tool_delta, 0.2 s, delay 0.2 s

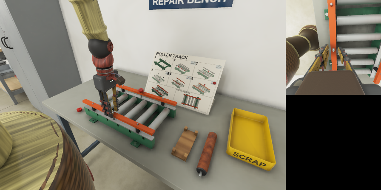R -149 381 499, 0 100 -1, 56 0 83, 36. Camera 498, -1 52 85, 100 3 0

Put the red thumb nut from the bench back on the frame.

R552497467499501483508
